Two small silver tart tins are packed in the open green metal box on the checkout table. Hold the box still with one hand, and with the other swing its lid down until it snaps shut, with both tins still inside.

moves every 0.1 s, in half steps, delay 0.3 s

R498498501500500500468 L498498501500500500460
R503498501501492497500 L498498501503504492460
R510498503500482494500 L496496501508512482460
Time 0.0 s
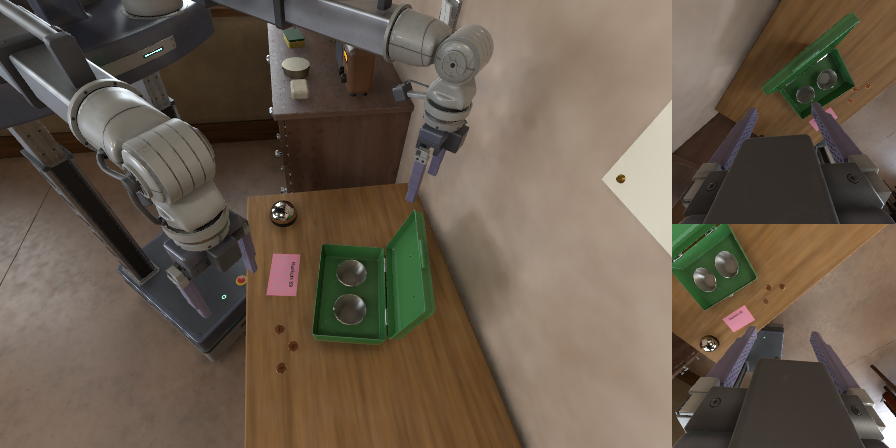C551 R461614314500600500441500420080e442551330 L542614370500600500441500420080e522551385

R519496503499468487500 L494490502515520468500
R526496505502458482500 L494478502521526455460
R527494504501452480500 L494466500524530447461
R530492505500450478500 L494452500524530447500
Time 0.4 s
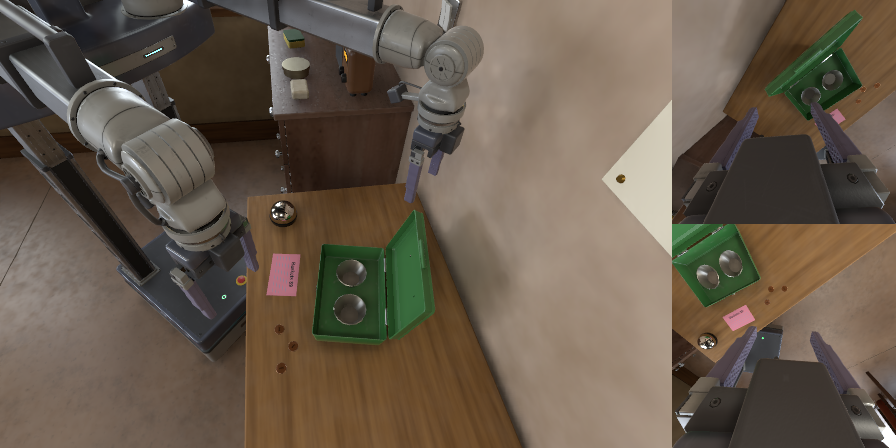C551 R463614314503600500448502415078e441551330 L542614371509600504437508423074e518551384

R531490507500448478500 L494440500524530447500
R531488507500448478500 L493428498524532445500
R529488508501450480500 L490420497524532447500
R529486508503450480500 L490412496524530447500
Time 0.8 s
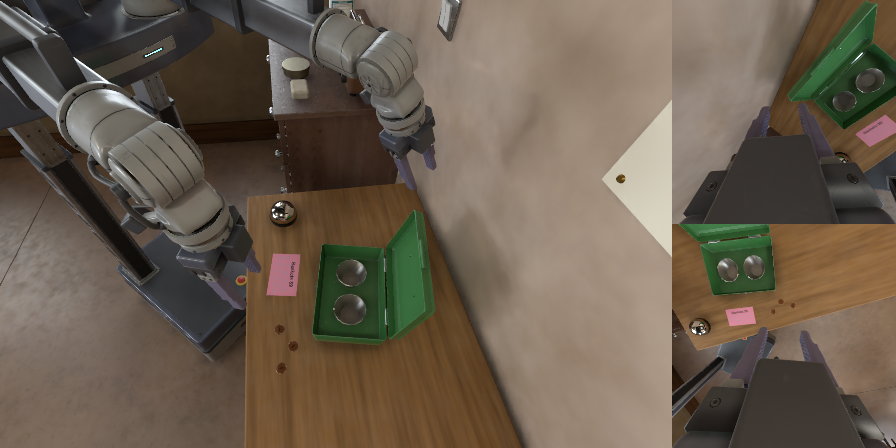C551 R469613315517598505482508402048e440551329 L541606370546588515432545442038e497551379

R529486508502448478500 L491402495524530445500
R529484508500448478500 L491394493524532445500
R527484509501448480500 L487390494524532447500
R527482509501448480500 L486386493524530447500
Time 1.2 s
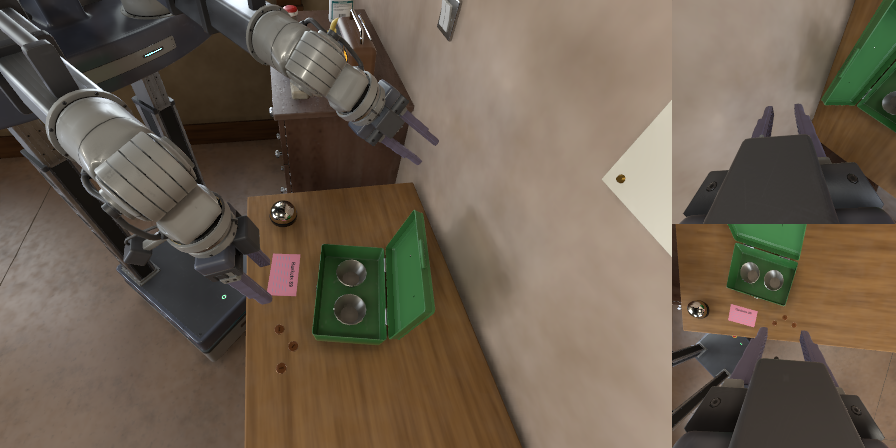C551 R475611317527596512515509402048e439551326 L539592370574565514442574464031e476551380

R524484507502456482500 L489398494522526453500
R520486507500464485500 L490416496517522461500
R510490504500478489500 L493446498509514475500
R503494503500490496500 L498474501504506488500
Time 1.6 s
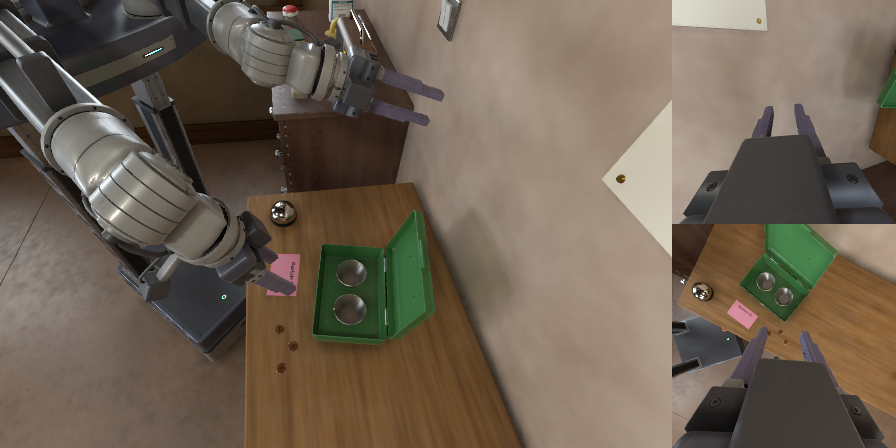C551 R481608318534590526555503417048e441551320 L536568367596526501474596493031e462551386

hold
hold
hold
hold
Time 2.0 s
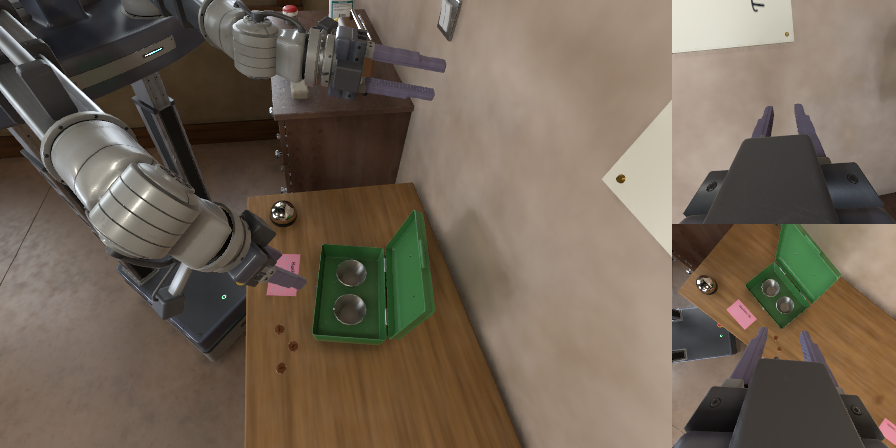C551 R483607319535588531566500425048e443551317 L535559367599512494488599501031e458551391

hold
R499498503 L499498503
hold
R499498503 L499498503
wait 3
R501504502 L499504503
R501512502e500516500 L499512503e500516500
R500524500e500526500 L501522502e500526500
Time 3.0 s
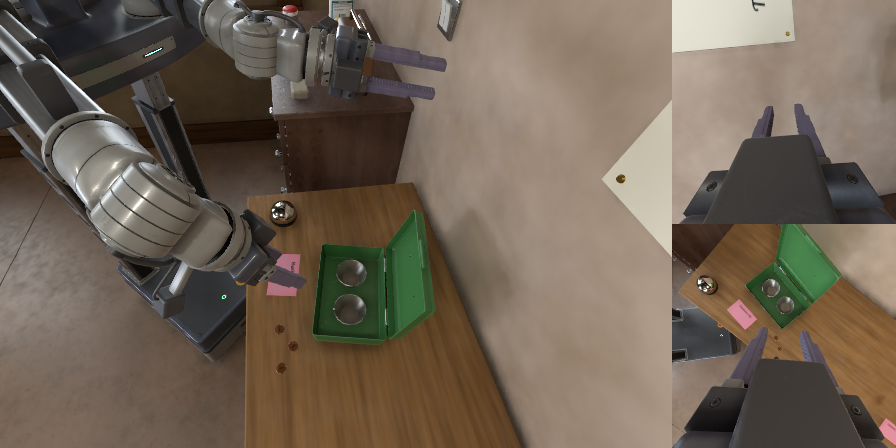C551 R483607319535588531566500425048e443551317 L535559367599512494488599501031e458551391

R498532501e498534501 L500532500e500534500
R498542501e501540502 L500542500e500540500
R499550503e501544504 L498550501e500544500
R501556502e507546506 L499556503e500546500
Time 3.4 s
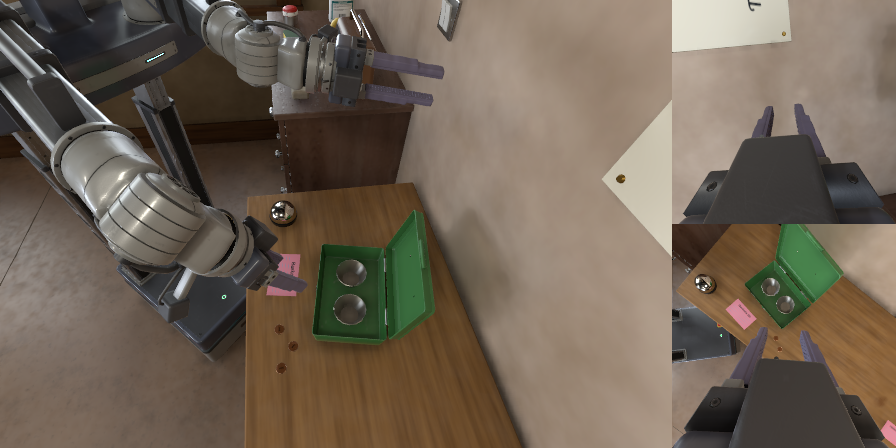C551 R483610319535588531566500425048e443554317 L535562367599511494489599500031e458554391

R500554500e504544505 L499554503e500544500
R500554500e503546501 L501552502e500546500
R498552501e500546500 L500548500e500546500
R499550503e498546501 L498546501e500546500
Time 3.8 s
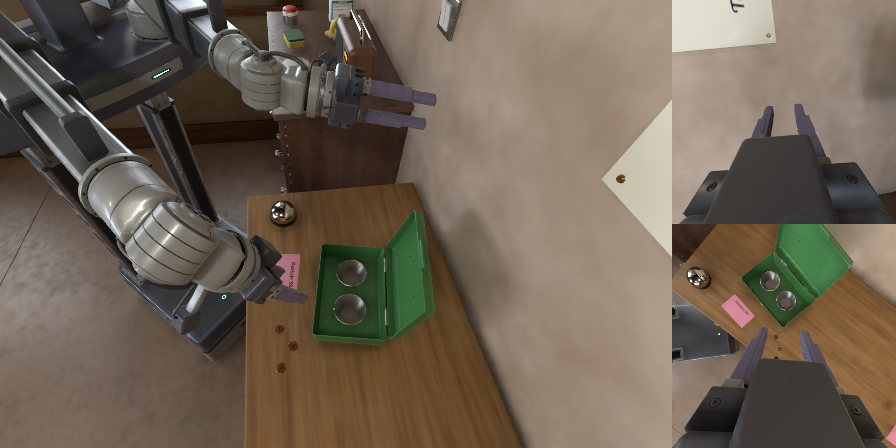C551 R483619319534589531566500425048e443564317 L535572367599513494487599501031e458564391

R498554501e501546502 L498550501e500546500
R500554500e501546502 L499550503e500546500
R501552502e501544502 L501548502e500544500
R501552502e501544502 L500548500e500544500
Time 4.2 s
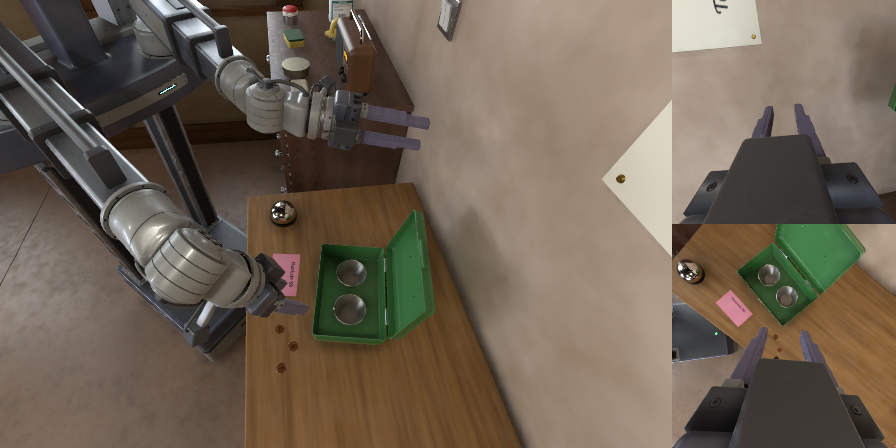C551 R483631319534589530566500425048e444574317 L535583367599513494487599501031e458574391

R498552501e498546501 L498548501e500546500
R498552501e498546501 L498548501e500546500
R498554501e501546502 L499550503e500546500
R501552502e501546502 L501548502e500546500
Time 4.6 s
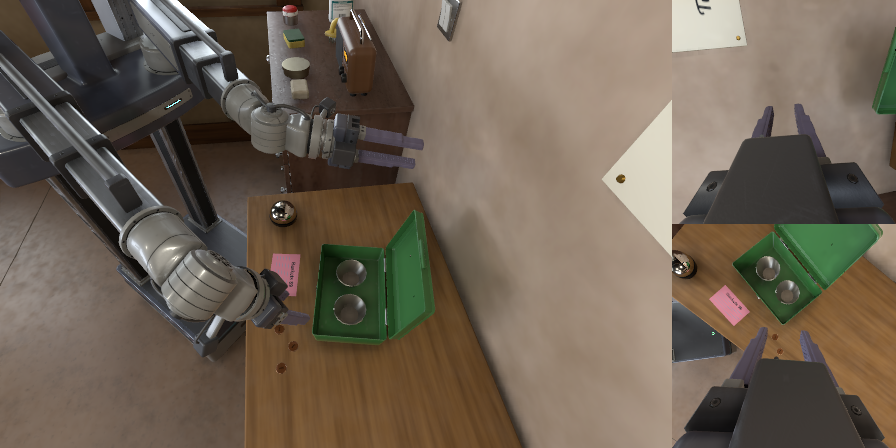C551 R483641319534589530566500425048e444584317 L535593367599513494487599501031e458584391

R501552502e500546500 L501546502e500546500
R500554500e501546502 L500550500e500546500
R498552501e501544502 L498550501e500544500
R498550501e498546501 L498548501e500546500
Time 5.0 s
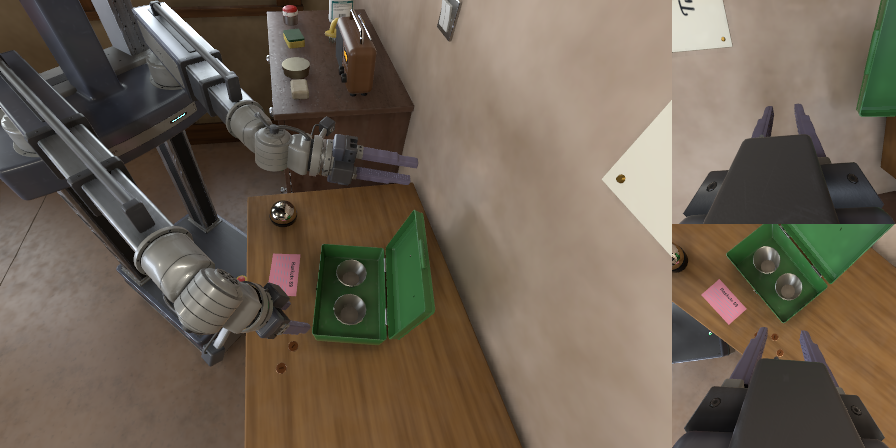C551 R483649319534589530566500425048e444594317 L535602367599513494487599501031e458594391

R498550501e498546501 L499546503e500546500
R500546500e499544498 L500542500e500544500
R501540502e497544497 L500536500e500544500
R500528500e497534497 L500526500e500534500
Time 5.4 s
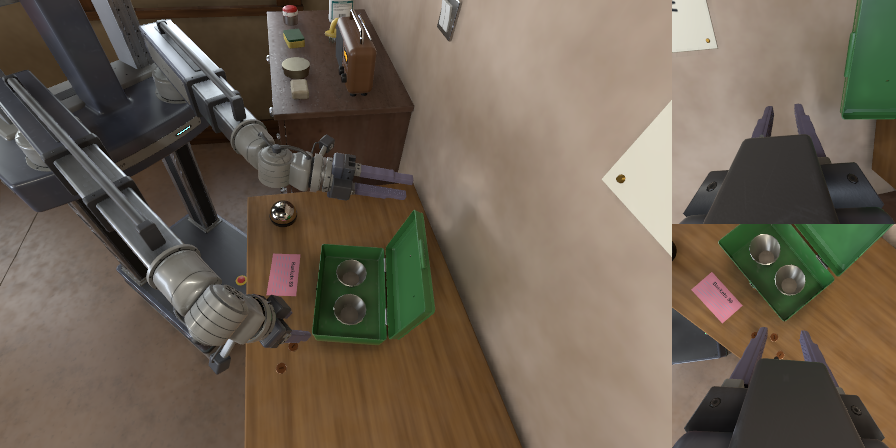C551 R483661319534589530566500425048e444604317 L535613367599513494487599501031e458604391

R498514501e497518499 L499514503e500518500
L499502503
hold
hold
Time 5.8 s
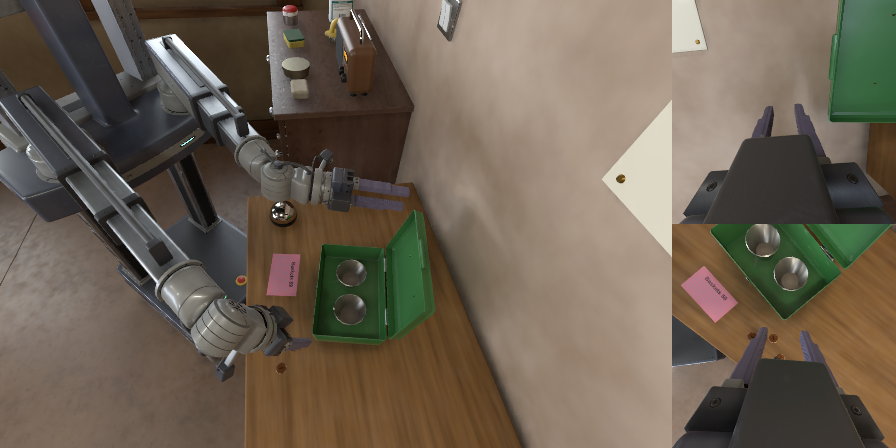C551 R483668319535588531566500425048e443613317 L535620367599511494489599500031e458613391

hold
R500500500 L500500500
R500510500e500512500 L498510501e500512500
R501526502e501526502 L498526501e500526500
R501542502e501540504 L499542503e500540500
R500552500e504546505 L501552502e502546499
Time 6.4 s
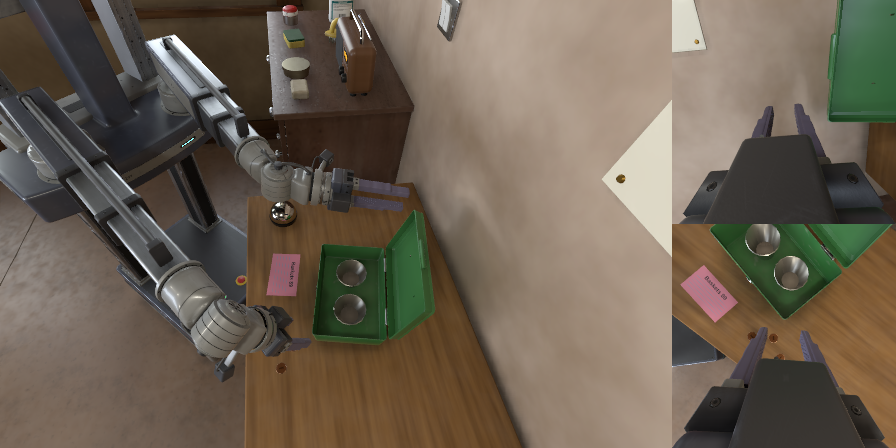C551 R483669319535588531566500425048e443613317 L535621367599512494488599501031e458613391

R498556501e504546505 L501556502e502546499
R498556501e502546506 L500554500e502546499
R498552501e501546502 L500550500e500546500
R500552500e501546502 L498548501e500546500
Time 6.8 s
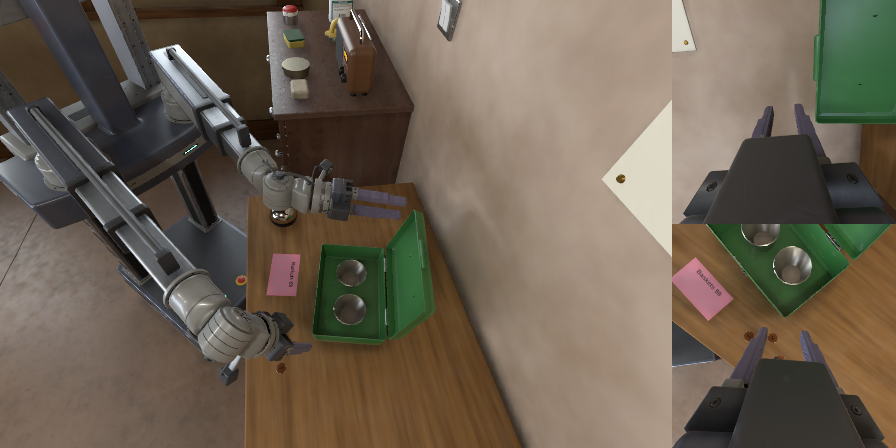C551 R483675319535588531566500425048e443621317 L535627367599512494488599501031e458621391

R500546500e497544499 L498542501e500544500
R501532502e494540496 L499528503e498540501
L500512500
R498500501
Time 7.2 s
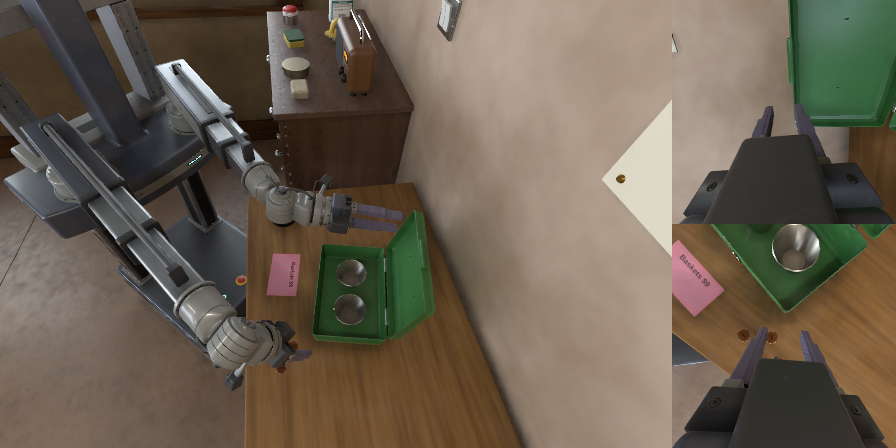C551 R483687319534589530566500425048e444631317 L535639367599513494487599501031e458631391

hold
hold
R513498512500500500497 L513500499
R528498521500500500496 L525502499501500502500
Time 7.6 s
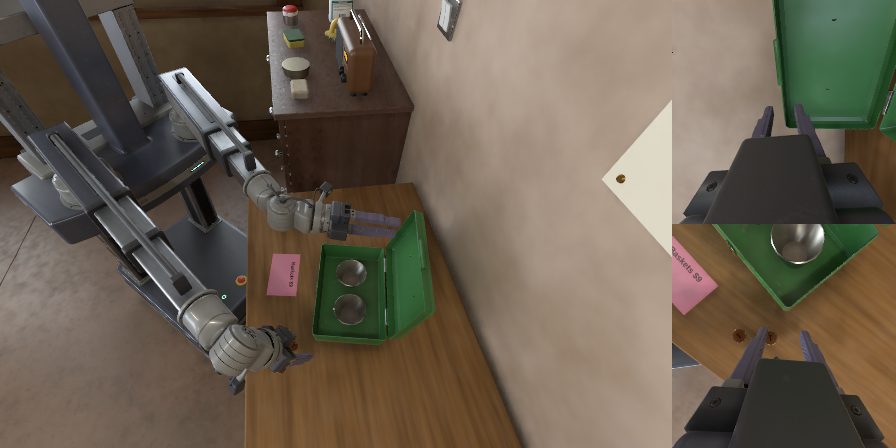C551 R483691319535588531566500425048e443636317 L535643367599512494488599500031e458636391

R534500527 L535502497
R530498527500500500497 L538502498
R524498523 L536502499501500502500
R517496515499500498497 L532502500
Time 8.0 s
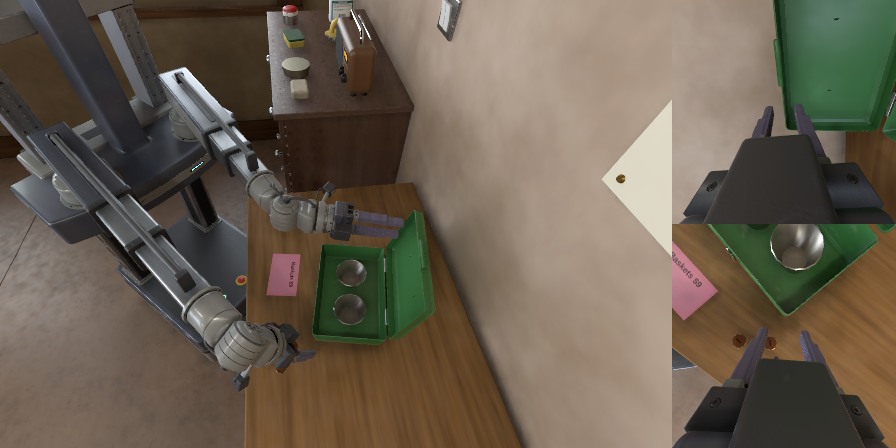C551 R486691321535588531566500425044e445636318 L538643367599512494488599501031e460636390

L526502500501500502500
R501498504500500500497 L519500499
L513500499
R499498503500500500497 L509500501
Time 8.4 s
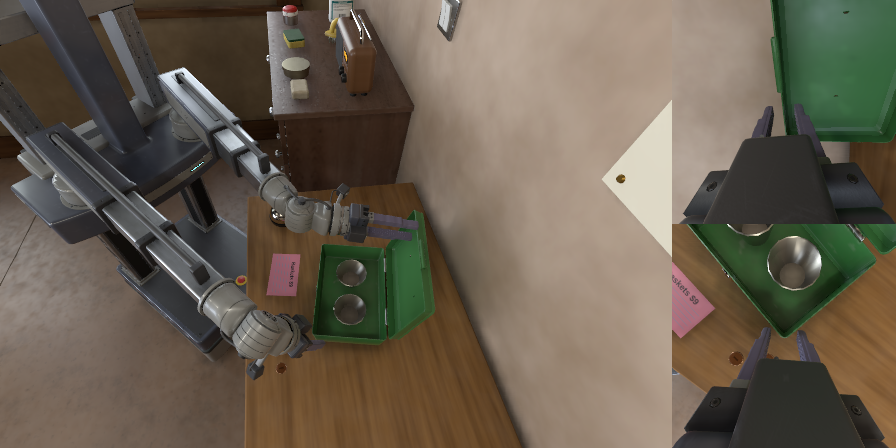C551 R491691325535588531566500425038e450636322 L544644366599513494487599501031e467636389

L503498501498500501500
hold
hold
hold
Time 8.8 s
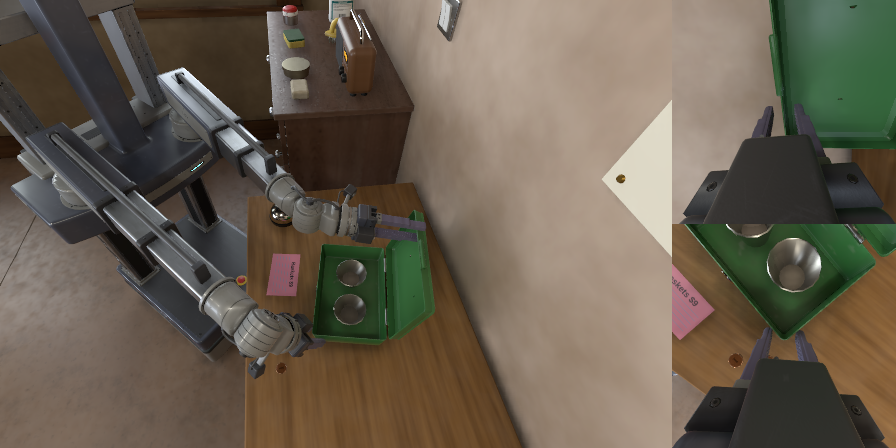C551 R491691326535588531566500425034e450636323 L548645366599514494486599501031e470636389

hold
hold
hold
hold
L500498500500500500470
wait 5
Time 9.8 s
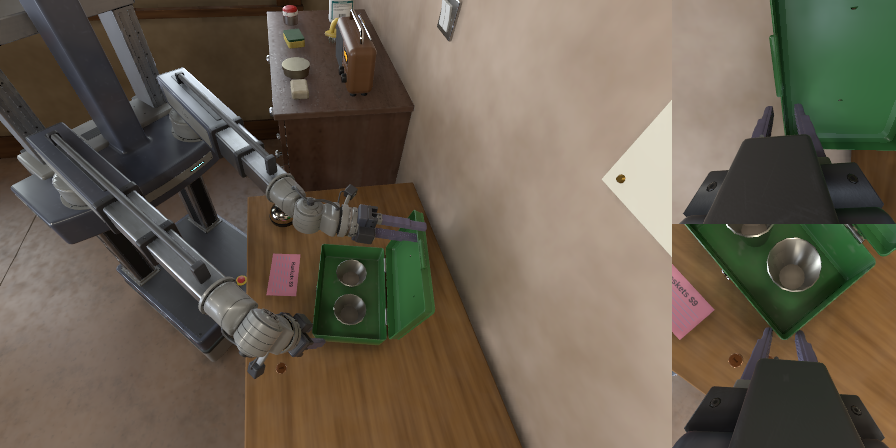C551 R491691326535588531566500425033e450636323 L549645366599514494486599501031e471636389

hold
hold
L493494503
R501498502 L478490504500500496500
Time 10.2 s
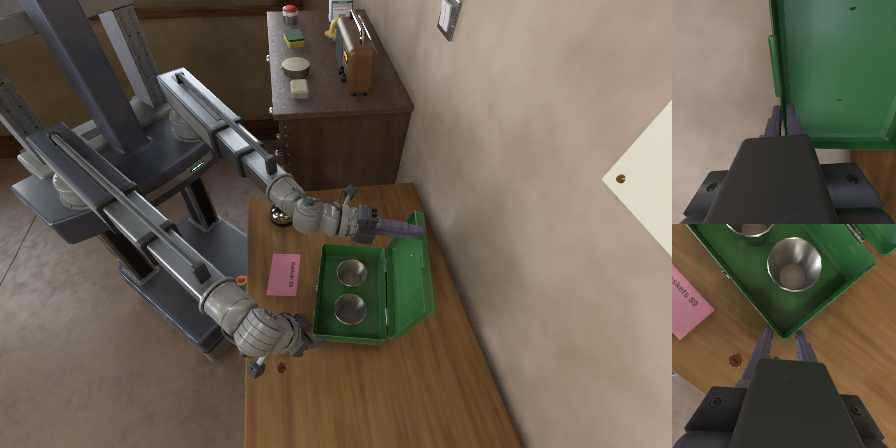C551 R491691326535588531566500425033e450636323 L549645366599514494486599501007e470636389

L457488506
L438488507500500496500
R501498504 L428492507
L425498506
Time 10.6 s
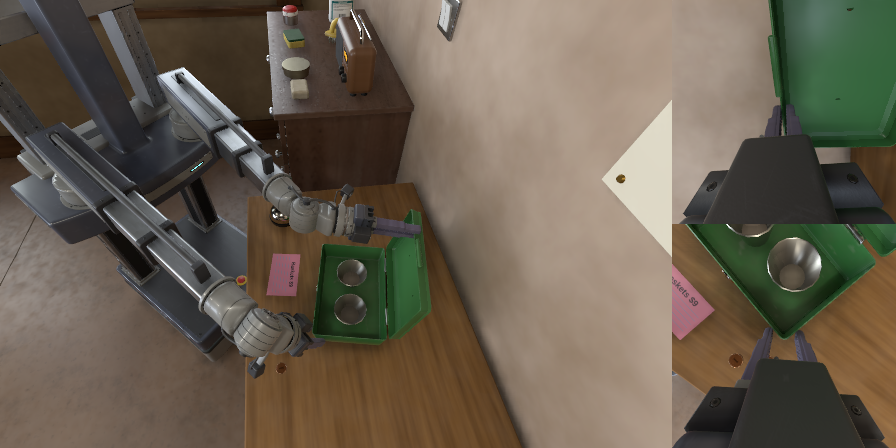C551 R491691326535588531566500425032e450636323 L546644366599513494487599501006e469636389

L427506505500500504500
L427514505500500506500
L427520505500502511500
L433526505501502513500
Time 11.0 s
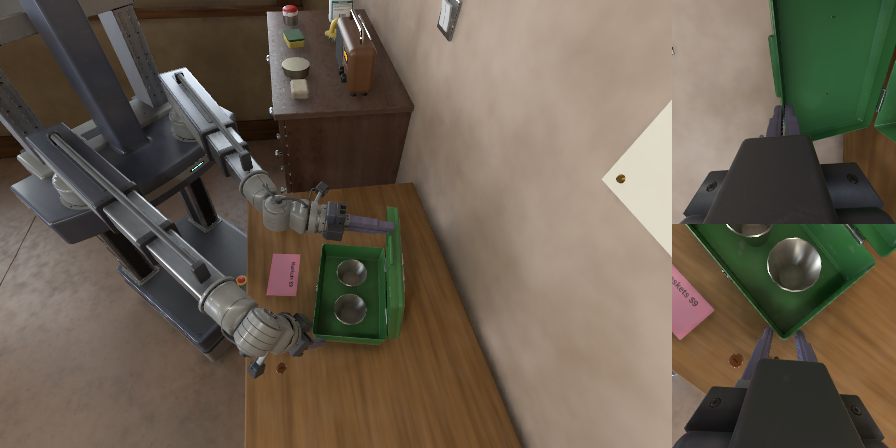C551 R491691326535588531566500425033e450636323 L531644367599512494488599501004e456636391

L452522504501500513500
R501496504 L475514501
hold
L496504500
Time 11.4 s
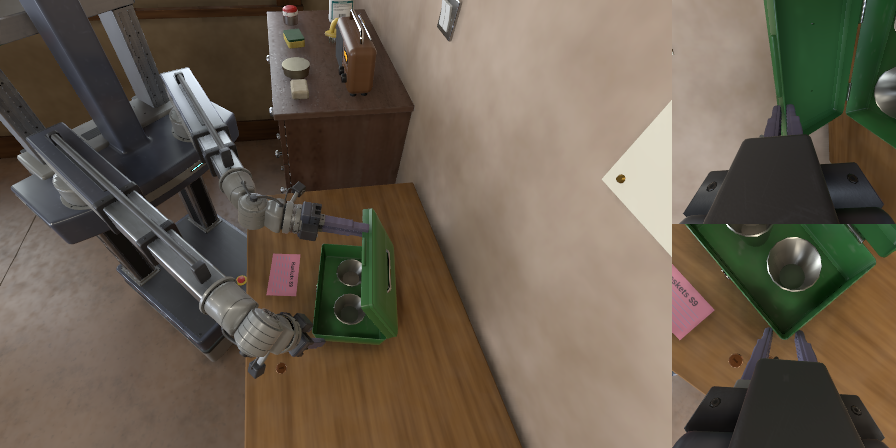C551 R491691326535588531566500425033e450636323 L518647368598518494482598501008e445636393

hold
L494506500500502504540
L487510501500502506540
L479514502501500508540
L475518503502500510540
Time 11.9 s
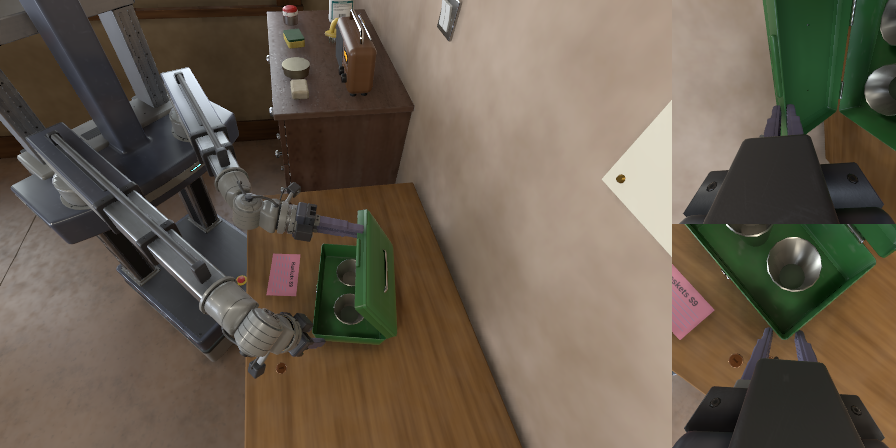C551 R491691326535588531566500425033e450636323 L516648368598519495481598501008e442636393

L475524503501500513540
L477530503500500517532
L477540503502500521500
L475550503501500525500
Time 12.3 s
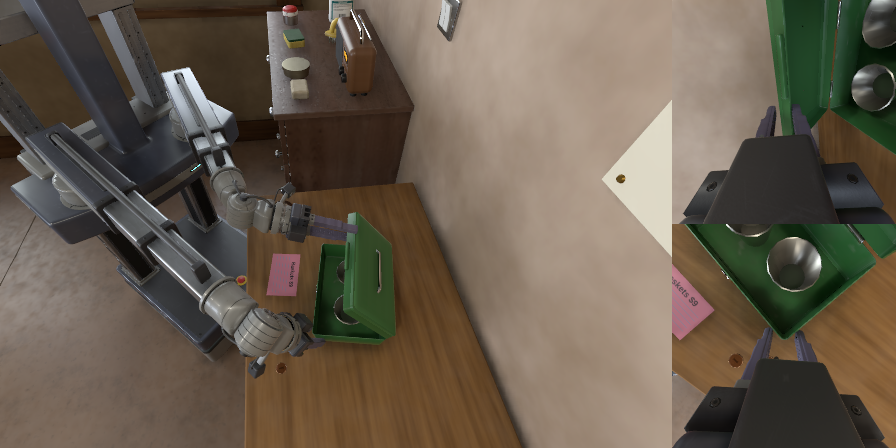C551 R491691326535588531566500425033e450636323 L512651368597523495477597502023e440636394

L475556503501500530500
R503496503 L475560503502500532500
L474560504502500532500
L469554504501500530500
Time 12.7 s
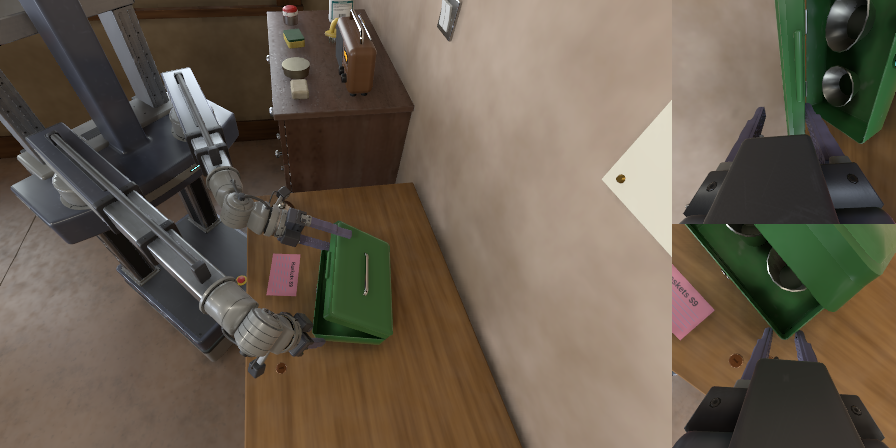C551 R492691326535588531566500425033e450636323 L507661369592539495461592502055e438636394

L469544504501500525500
L473534502502500521500
L477526503500500517500
L480524504500500515500
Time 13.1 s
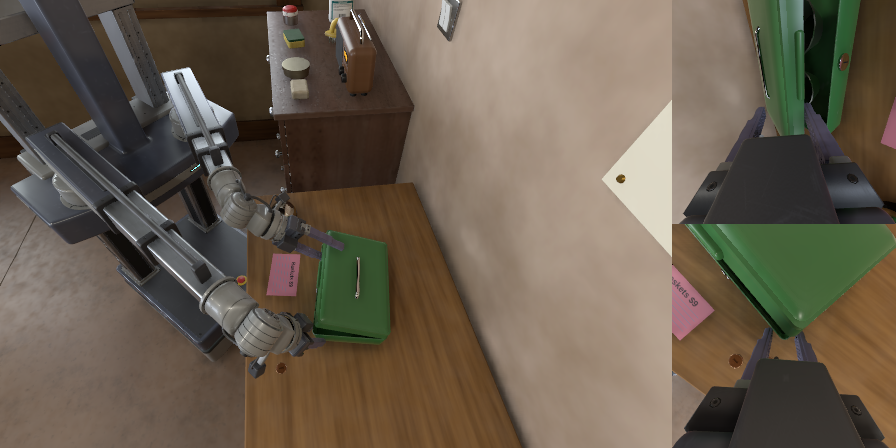C551 R492691326535588531566500425033e450636323 L501672369581558495442581503055e438636394

L484524502500500517500
L486526503501500519500
R501496504 L490524502502500516500
L494516502501500513500
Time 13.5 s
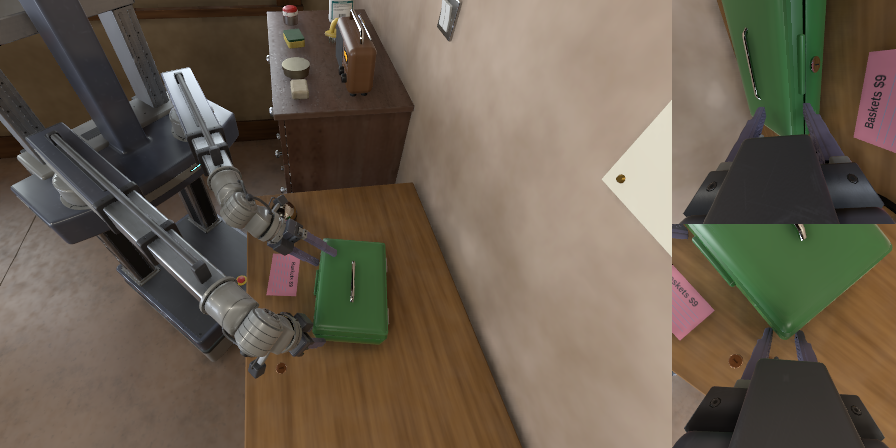C551 R492691326535588531566500425033e450636323 L496678369573568496432574504055e438636394

L496510501501500508500
L498508501500500506500
L499508503500500506500
hold
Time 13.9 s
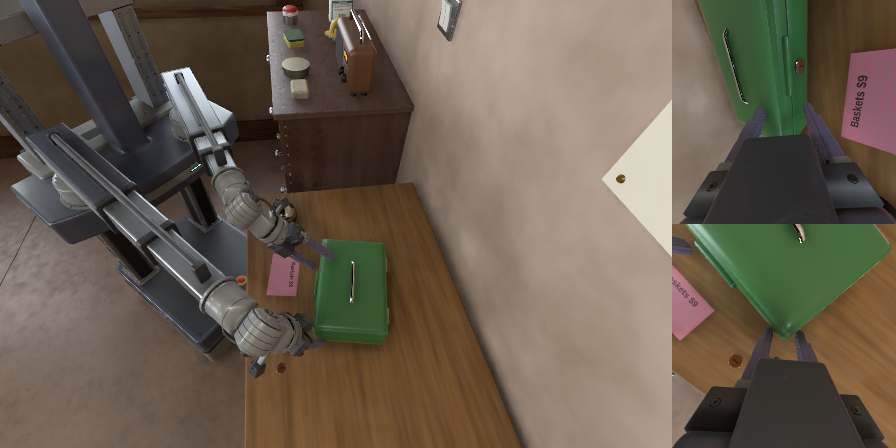C551 R492691326535588531566500425033e450636323 L494683369566575496426567505056e441636394

L499508503500500506500
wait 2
R499498503500500500532 L498496501499500498500
R495498498 L496482501500500489500
R485498489 L492470501499500481500
R475496480 L486466501499500481500
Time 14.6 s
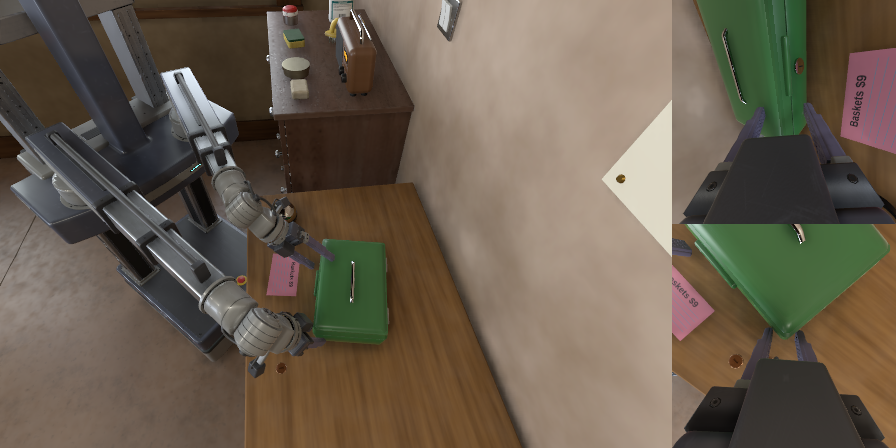C551 R492691326536588531566500425033e450636323 L494683369566575496426567505057e441636394

R468496474 L484470502498500484500
R467496472 L486478501499500487500
R479498480 L492486501
R493498492
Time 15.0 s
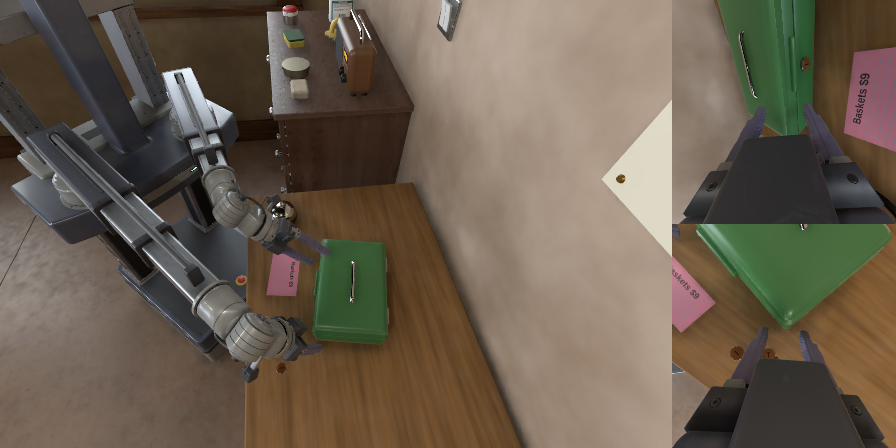C551 R488691323536588531566500425051e448636321 L492677370575566495435575504055e435636395

hold
hold
hold
hold
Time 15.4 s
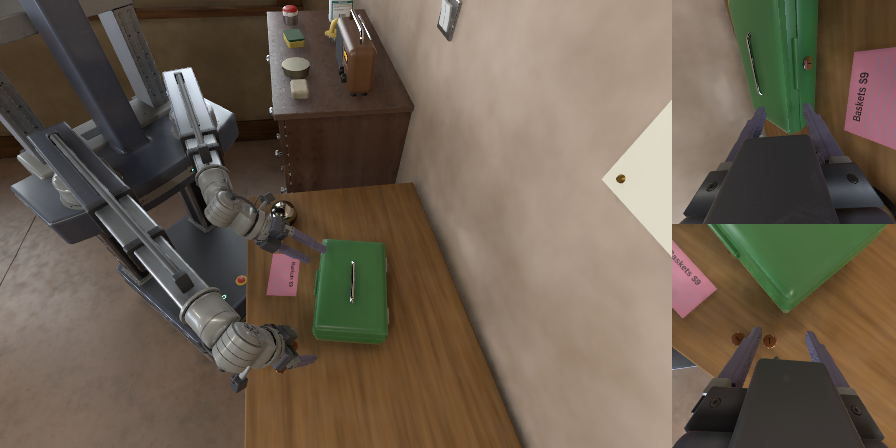C551 R484691320536588531566500425065e444636318 L491675370578562495438578504055e431636395

R498494501 L501494502
R498482501e500484500 L501484502e500484500
R500466500e502470499 L500468500e500470500
R501452502e499458498 L500452500e498458501
R501442502e496454495 L498440501e494454502
R500440500e496454495 L499440503e494454502
